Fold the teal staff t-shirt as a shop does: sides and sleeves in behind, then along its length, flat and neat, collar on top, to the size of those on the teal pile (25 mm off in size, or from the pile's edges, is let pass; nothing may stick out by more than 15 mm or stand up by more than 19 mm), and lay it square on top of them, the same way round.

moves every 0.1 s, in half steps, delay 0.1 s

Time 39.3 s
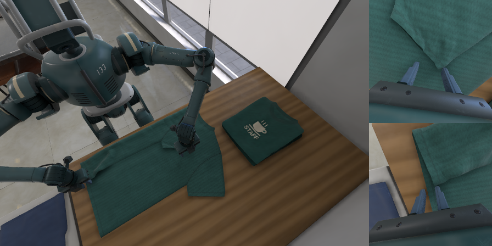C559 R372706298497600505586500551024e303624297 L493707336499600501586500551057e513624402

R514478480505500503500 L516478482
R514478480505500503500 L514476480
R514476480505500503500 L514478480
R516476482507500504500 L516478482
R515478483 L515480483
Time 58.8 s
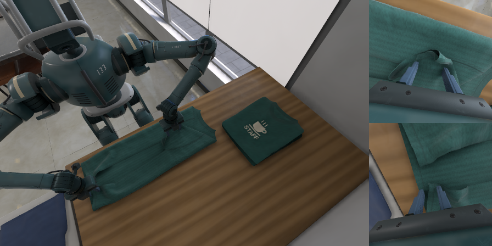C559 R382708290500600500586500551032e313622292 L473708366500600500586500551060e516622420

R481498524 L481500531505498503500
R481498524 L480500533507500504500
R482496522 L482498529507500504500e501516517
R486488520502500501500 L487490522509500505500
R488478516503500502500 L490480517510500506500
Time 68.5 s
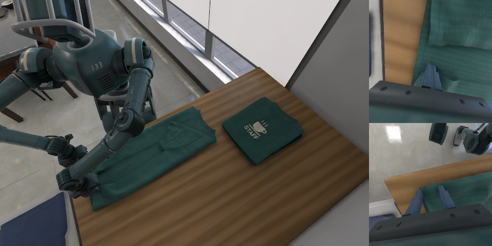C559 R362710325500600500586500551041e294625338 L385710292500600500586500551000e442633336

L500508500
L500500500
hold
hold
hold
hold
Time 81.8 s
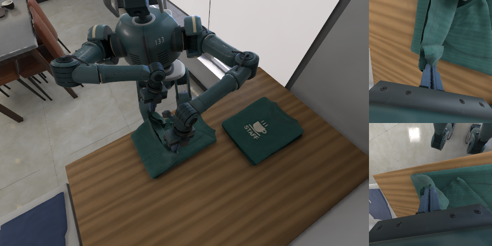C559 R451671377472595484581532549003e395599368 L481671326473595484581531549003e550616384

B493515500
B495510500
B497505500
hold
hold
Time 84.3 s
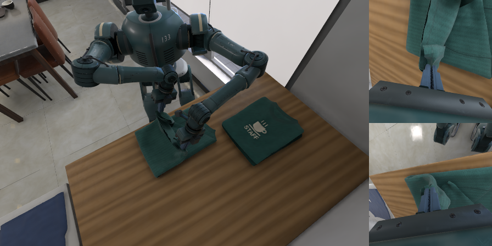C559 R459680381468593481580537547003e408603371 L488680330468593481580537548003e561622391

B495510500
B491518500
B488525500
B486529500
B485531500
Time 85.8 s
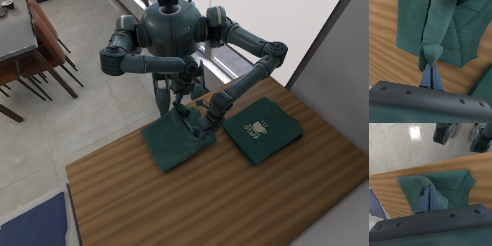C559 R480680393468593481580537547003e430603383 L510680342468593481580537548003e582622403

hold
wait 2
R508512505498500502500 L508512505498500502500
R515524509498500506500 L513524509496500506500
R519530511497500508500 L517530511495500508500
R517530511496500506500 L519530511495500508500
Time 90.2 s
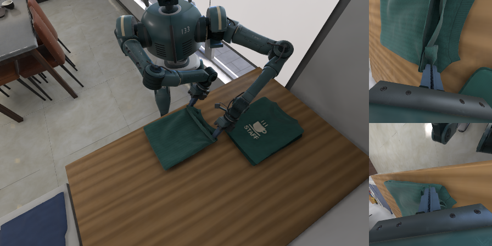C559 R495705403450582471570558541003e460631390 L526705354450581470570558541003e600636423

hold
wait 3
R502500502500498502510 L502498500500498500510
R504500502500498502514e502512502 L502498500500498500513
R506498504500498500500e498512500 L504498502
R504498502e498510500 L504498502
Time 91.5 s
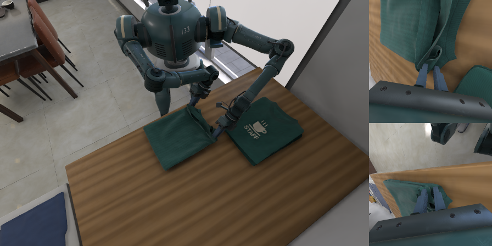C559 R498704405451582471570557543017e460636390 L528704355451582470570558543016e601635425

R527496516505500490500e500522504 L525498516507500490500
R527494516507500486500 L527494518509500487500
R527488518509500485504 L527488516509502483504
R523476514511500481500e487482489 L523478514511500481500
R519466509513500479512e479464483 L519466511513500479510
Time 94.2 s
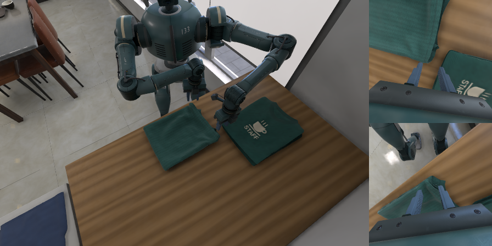C559 R500690404491600496599509508040e434636381 L535688359488599493585514551040e595622415

R487504487500534496500
R487506487498534496500
R487506487498534496500
R487506487500534496500
R487506487500534494500
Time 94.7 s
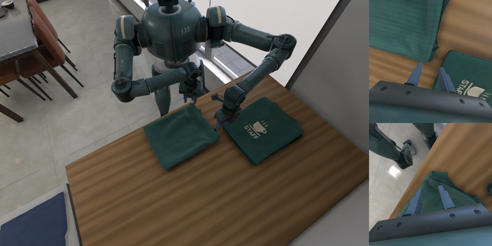C559 R496691401494600498597505476040e428638380 L535688359488599493585514551040e595622415

R485510487498534496500
R483516487500534498500e476520502
R483520487500534498500
R483520485500534496500
R483518487500534496500
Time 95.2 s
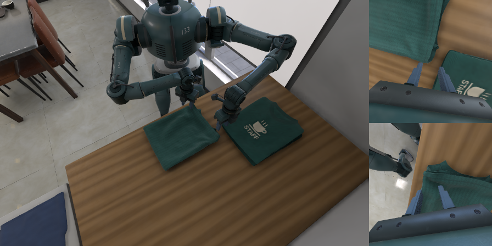C559 R492695397497600499584502446040e420642381 L535688359488599493585514551040e595623415

R483518487500534498500
R483518487500534498500
R483520487502534498500
R487524489502530498500
R491526491500526498500
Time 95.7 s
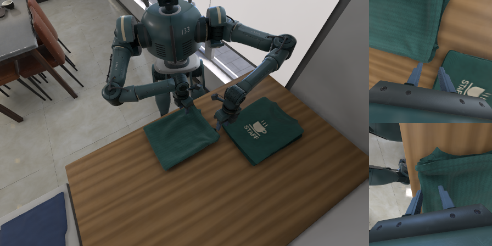C559 R487700393500600500563500422040e413646382 L535688359488599493585514551040e595622415

R496534496500522498500
R500536498500516500500
R502524500500508500500
hold
R500502500
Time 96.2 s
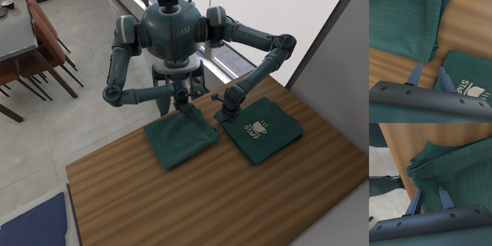C559 R487707392501600500551500414040e411650383 L535688359488599493585514551040e595622415

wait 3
R502500500
R512502507
R521502513
R525504516
R525502516
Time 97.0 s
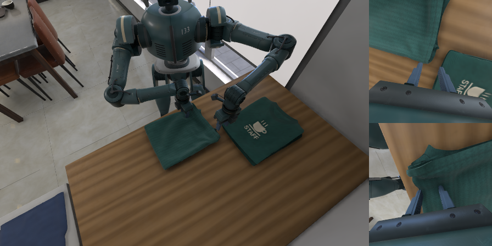C559 R489707394501600500551500414040e414651383 L535688359488599493585514551040e595622415

R525502516500500502500
R527502518
R527502518
R525502516
R525502516
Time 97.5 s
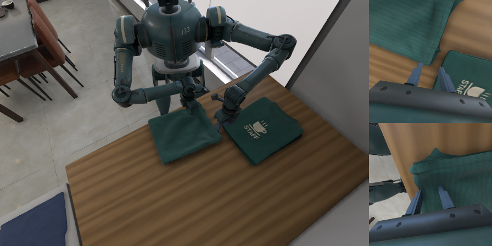C559 R496708398500600500551500414040e422652383 L535688359488599493585514551040e595622415

R525502516
R527502516
R527502516
R527502518
R525502516
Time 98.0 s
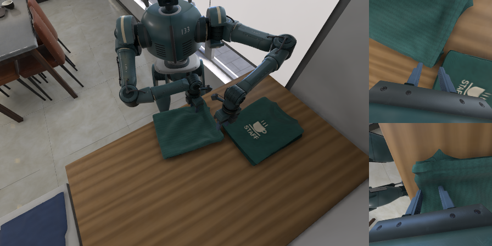C559 R503708402500600500551500414040e430653384 L535688359488599493585514551040e595622415

R525502516
R525500516
R527500516
R527500516500500498503
R519492513500506498500
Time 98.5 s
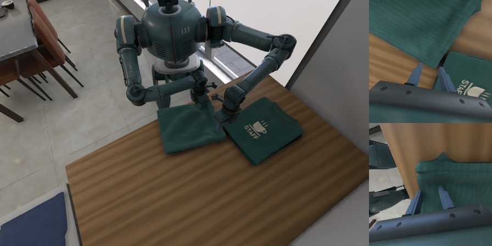C559 R510708407500600500551500414040e437653386 L535688359488599493585514551040e595622415

R511480509500514500500
R508472507500518500500
R508472505500518500503
R508472505500518500500
R506474504500516500500
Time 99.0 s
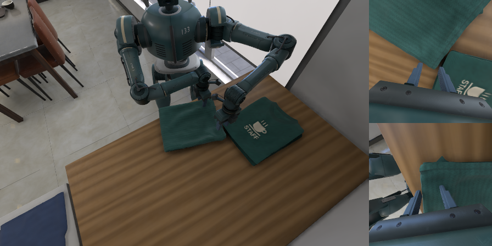C559 R513703409500600500541500409046e441652386 L535688359488599493585514551040e595622415

R506482504500510500500
hold
hold
hold
hold
R496496498500516502500 L498502500502500502504
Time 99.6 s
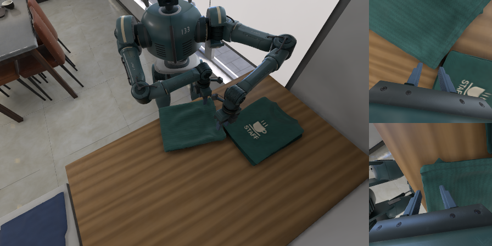C559 R514699410500600500533500406046e443650386 L535688359488599493585514551040e595622415

R492492497500530502503 L496504500504502502507
R492490497500536502500 L496506500506502502500
R492490497498536504503 L496506500506500502504
R492490497498536504500e500490498 L496506500506500502500
R492490497500536504500e498480494 L496504500506500502503
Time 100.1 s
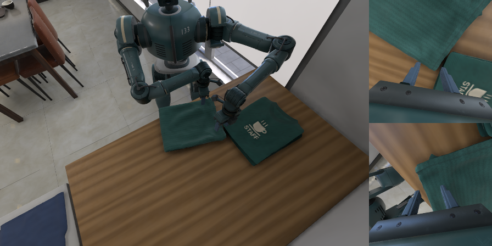C559 R512697409498600499509500400051e443651386 L534689359486599496585514551051e594623414

R490490497500536504500e498482494 L496504498506500500500
R492490497500536504500e498482494 L496506500506500500503
R492490497498536502500e498486496 L496506500506500502500
R490494495498536504503e498494498 L496506500504502502500
R488498495498536504500e494488496 L494508498504502502500
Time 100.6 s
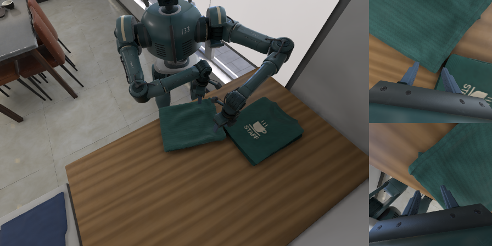C559 R510694409495600500475498403051e442646385 L533690359485599502585512552057e592624412

R486502493498536504500e491476491 L492508497506500502503
R486504493498536504500e492482493 L492510497
R486504493498536504500 L492510497504500502500
R486504493496536504500 L492508497504500502500
R486504495496536504500 L492508497504500502503
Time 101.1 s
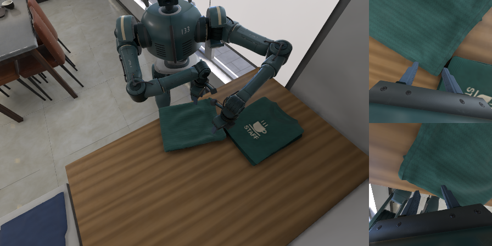C559 R507695407491600500444495417054e440643383 L531693358483598506585512552060e590625410

R486504495498536504500 L492510497506500502500
R488504493498536504500 L494510498506500502500
R486504493496536504500 L492510497504500502500
R488502495496532504500e494496498 L492508497504500502500
R492502497498520502500e492488495
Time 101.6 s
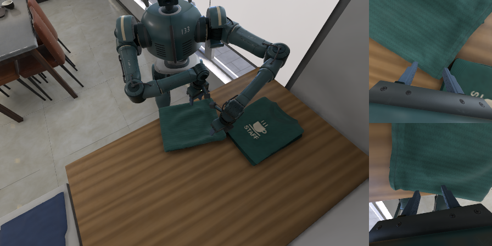C559 R503696405488599500420490441054e438644383 L529695358481598510584511552063e588627407

L500502500
R500500500
hold
hold
B499497504
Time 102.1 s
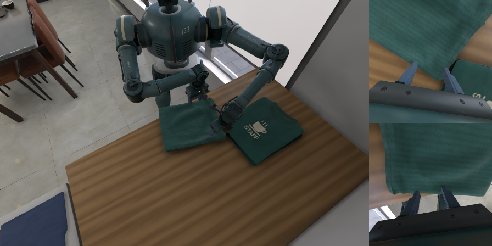C559 R502696405487599500415489448054e437643383 L528696358480597512584511552063e587628407

B498492511
B496486518
B495481525
B493476532
B492472538
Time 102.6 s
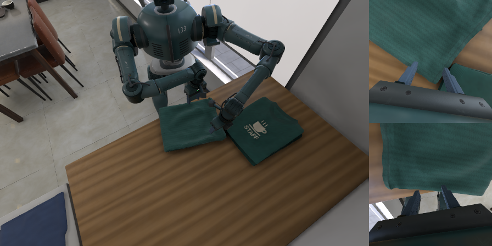C559 R500696408487599499419489443054e437643382 L529696362479597510581511558063e585628414

B491468542
B491466546
B491465547
B490463549
B490463548
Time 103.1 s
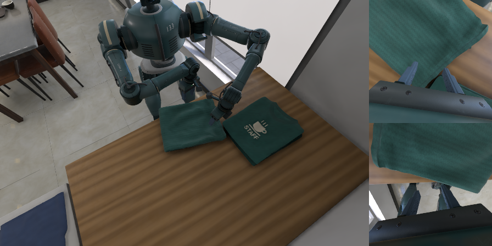C559 R492696416487599497429489430054e434643379 L528696375478597507570511570063e576628435

B491464548
B491467546
B492469543
L500500500 B492472537
B494476531
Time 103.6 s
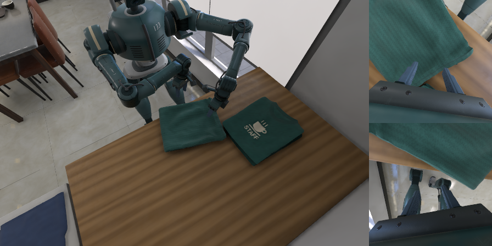C559 R483696422488599495442489419054e432643376 L525696389477597503557511581063e562628455

B495481525
B496487519
B497493511
hold
hold
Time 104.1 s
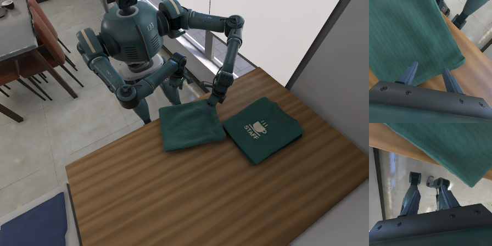C559 R478696424488599494448489415054e431643375 L523696394477597501551511585063e553628465

R487498495502508497503 L506496471496510491500 B500500500
R476496490502518492504 L512490444493520484500
R469496486502522492500 L511486432491526480500
R469496489502522492500 L514488434491526480497
R469494489502522492500 L514488434491526480500
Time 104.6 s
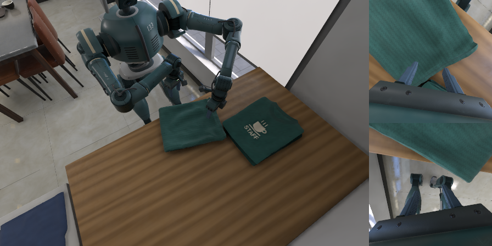C559 R473695422493600497438493422058e426643371 L526694383488599499564509576063e550626457

R470494487502522492503 L514486434491524480500
R469496486504522493500 L513486431489524479500
R470498487504522493500 L511488434489524479500
R470500484502524497500 L503494441488526481500
R468502483502528501500 L495498446485526482500
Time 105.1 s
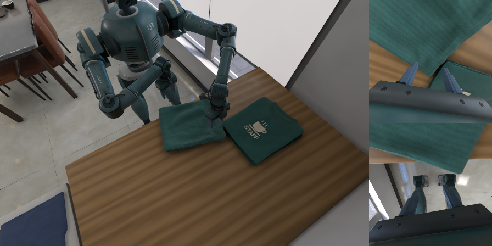C559 R465694419500600500423500437061e414645365 L529690365505599491581501559060e541625443

R467504480502530504500 L491500448484524484500
R467504480502530504500 L491500448484524484500
R469504482502530504500 L491502448484526484500
R469506482503530502500 L490502450484526484500
R467506480502530501500 L489500449486526485500
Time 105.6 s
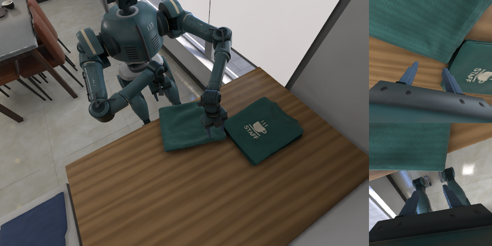C559 R457695414498600503408499461061e404647361 L527690351517595475592494538060e535625437

R469504482501528503500 L489498452486522485500
R483502490501518503500 L494500471492514490500
L499500490
R500500500
hold
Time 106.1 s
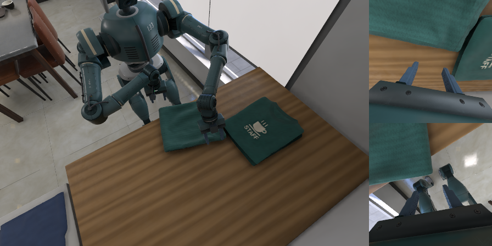C559 R452696411497600504403499477061e396648360 L526690343521591465596488525060e531626433

R503500499500500500503 L499502502500500500503
R517502487 L494508510507500504500
R533504476498500499503 L489514519514500508505
R542504469 L486516524517500510500
R544504470497500498503 L486516524519500511503
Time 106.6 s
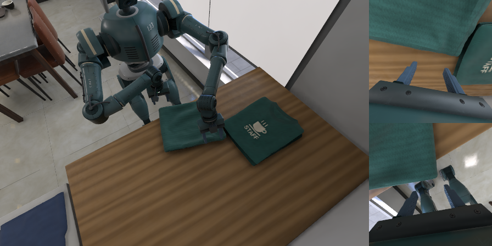C559 R456697407498600504403499477067e397648360 L524692345517594471596490525066e531626433

R544504470 L486514524519500511500
R541504471498500499503 L486514524519500511503
R541504471498500499500 L485516526519502511500
R541504471498500496503 L486516524517502510503
R542504469 L486514524517500510500
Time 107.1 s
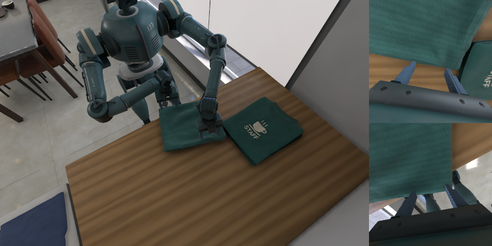C559 R468698399499600502403499477076e403647361 L520696352507599488597496523075e529629431

R539506470497502498500 L486516524517500510500
R531516472 L488524523514500508500
R521528473 L492532521507500504500
R512538472 L495536520
R505538475 L496538519502500501500
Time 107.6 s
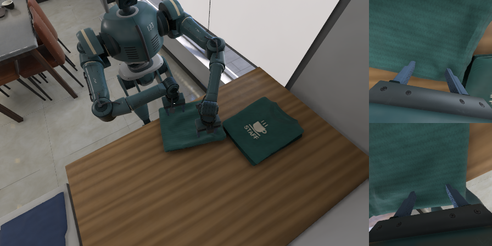C559 R476702391500600500403500478076e407647362 L517703358500600499597500522075e528633431

R502524485 L497524512
hold
L500500500
R500500500
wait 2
R500502500
L500502500
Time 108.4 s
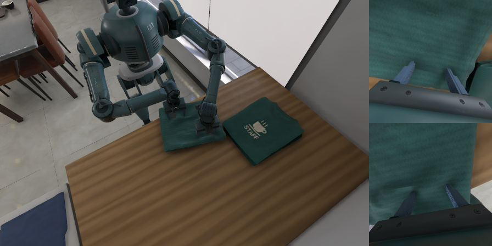C559 R477706389500600500403500478076e406649362 L516707360500600500597500522075e529635432

hold
L500502500
R500502500 L500502500
L500504500
R500502500
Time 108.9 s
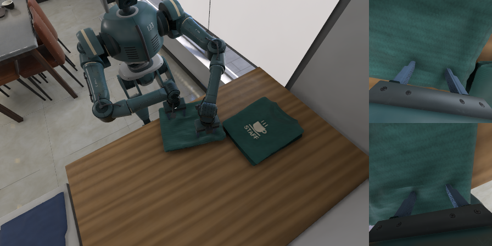C559 R477707389500600500403500478076e406649362 L516707360500600500597500522075e529635432

L500502500
L500502500
hold
R500502500 L500502500
L500502500
hold
L500502500
hold
L500502500
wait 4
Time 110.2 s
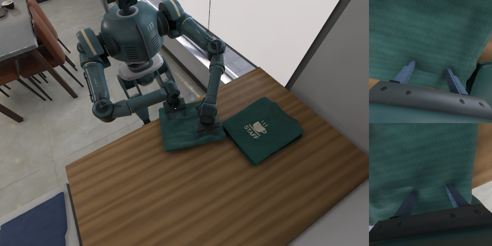C559 R477707389500600500403500478076e406650363 L516708360500600500597500522075e529636432

R493500496 L493502496
R485500491 L486502492
R481500489 L481502489
R481502489 L481502489
R483502490 L481502489
R483502490 L481502489
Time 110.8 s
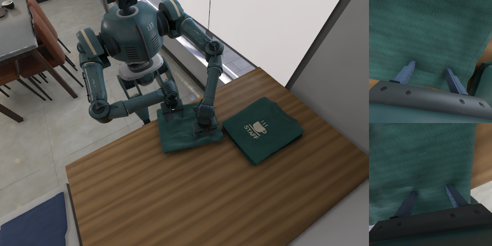C559 R473707387500600500403500478076e402649361 L513708358500600500597500522075e526636430

R482502487 L481502489
R484502488499500502500 L485502491
R490500494 L490502494
hold
hold
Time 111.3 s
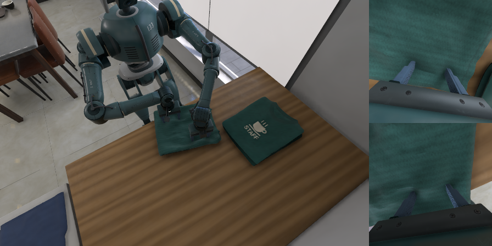C559 R469707384500600500403500478076e398649360 L509708356500600500597500522075e523637427

hold
hold
R494502494500498500500 L495500497500498500500
R484502484500494500500 L489502491500494500500
R478500475500492500500 L484502488500492500500
R474500473500490500500 L482502487500492500500
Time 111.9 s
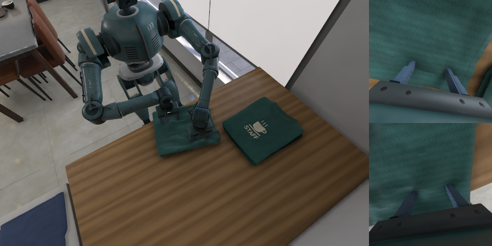C559 R467707382500600500403500475076e396649360 L508709354500600500597500525075e522637427

R474502473500490500500 L484502488500490500500
R476502474500490500500 L483502490500490500500
R477500472500488500500 L486502492500488500500
R480500472500484500500 L490502497502484501500
R481502470500482500500 L496502500502480501500
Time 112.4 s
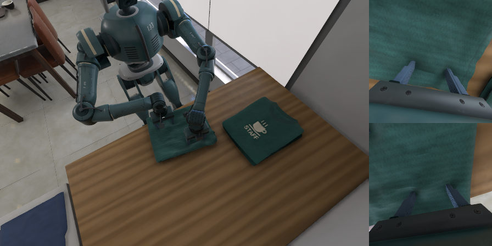C559 R461707375500600500406500465076e388647358 L504708352500600500594500535075e517637424

R482502468500480500500 L496502500500480500500
R482500468500480500500 L495502501500482500500
R482500468500482500500 L495502501500480500500
R485502470500480500500 L496502502500480500500
R490502473500480500500 L499500506501480498500
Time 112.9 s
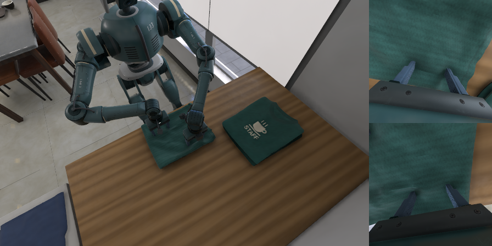C559 R456707366501600500414501448076e381645358 L502709352500600500586500552075e517637424

R494502475499478502500 L500500512500478500500
R496500476497478501500 L501502514500476500500
R498500476498478499500 L502502515502476501500
R498502476500478500500 L502500515502478501500
R500502477500476500500 L501500517500478500500
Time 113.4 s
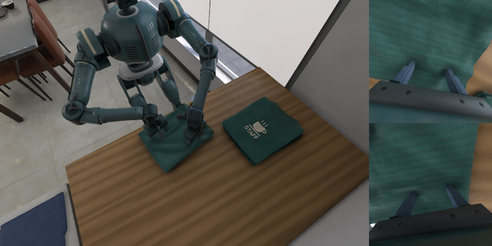C559 R454707360501600500427501432076e379644357 L502709355500600500573500568075e520636426

R500500477500476500500 L501502517500478500500
R497500477500478500500 L501502517503478499500
R497502477500478500500 L501500514503476499500
R502502480500478500500 L500500516500476500500
R507500481499478502500 L498502520500478500500
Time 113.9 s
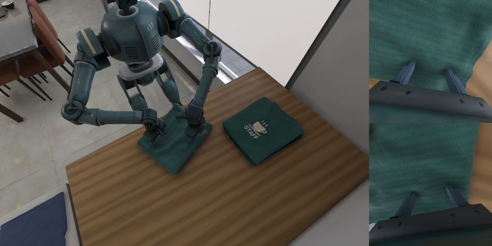C559 R454707354501600501444501417076e379643357 L502708360500600500556500583075e524636428

R510500483497478501500 L498502522500478500500
R509502485498478499500 L497502521502478501500
R509502485500476500500 L497502521502478501500
R510500483500476500500 L497502521500478500500
R510500483500478500500 L497502521500476500500
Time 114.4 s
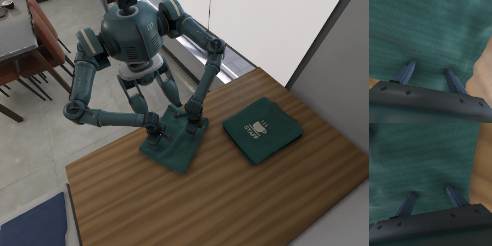C559 R456707349500600500463500407076e382643357 L501709365500600500538500592075e529635432

R509502485500478500500 L497502521502476501500
R509502485500478500500 L497500521502478501500
R510500483498478499500 L497500521501478498500
R513500487498476499500 L494502522501478498500
R515502490500476500500 L494502522502478501500
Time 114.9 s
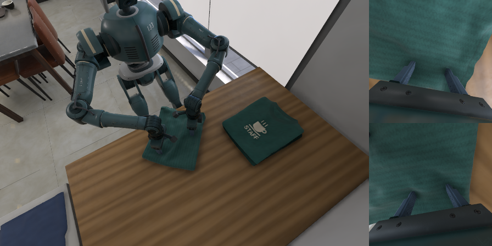C559 R459707345501600500483500401076e385642357 L500709371501600500517500599075e533634435

R517502494500478500500 L493502524502476501500
R517500494500478500500 L491502523502476501500
R517500494500478500500 L491502523500478500500
R517502494500478500500 L491502523500478500500
R517502494498478499500 L491502523502478501500
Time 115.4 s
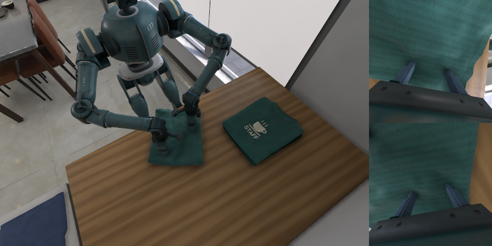C559 R464707344500600501505501400076e390642357 L498709377500600499496501600075e536633438

R517500494498478499500 L491502523502478501500
R519500495500478500500 L490502524502478501500
R519502500500476500500 L487502525500476500500
R520502502500478500500 L488502523500476500500
R520502505498478499500 L487502525502478501500
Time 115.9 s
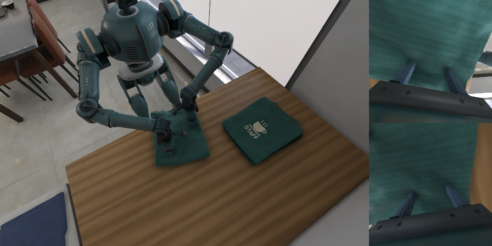C559 R468707343500600501527501404076e395642358 L495709383500600499474501596075e539633441

R520502505498478499500 L486502524502478501500
R522500506500478500500 L485502526503478499500
R522500506500478500500 L485502526503478499500
R521502508500476500500 L486502524502478501500
R516502505500482500500 L490502520500482500500
